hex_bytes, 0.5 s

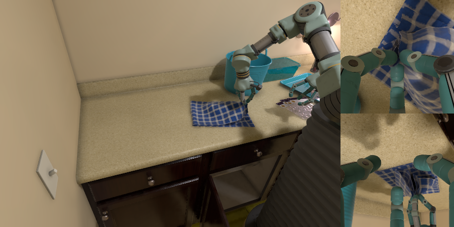R 634 523 852, -39 91 17, -76 -21 -61, 47, tips 0 -31 147, 27 16 147, -27 16 147. L 395 563 886, 30 95 2, -44 15 -88, 4, tips 0 12 145, 8 -4 144, -8 -5 144. Camera 674, 0 59 81, 100 -1 0

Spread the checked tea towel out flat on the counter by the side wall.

8008008008008008009DF8007CA80682481A7FA7DC81A7FA75584C6C77D67987F9FFF800800800800800800800800800
